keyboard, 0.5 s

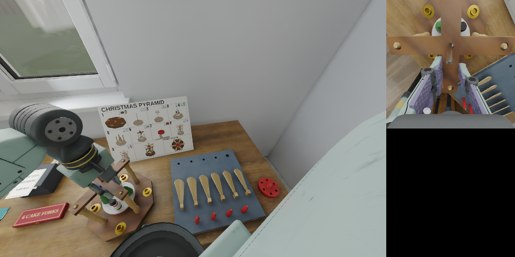R -250 393 167, 0 100 -1, 44 1 90, 27. Base. Head -35 43. Camera 597, 0 68 73, 100 0 0

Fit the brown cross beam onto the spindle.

> z11
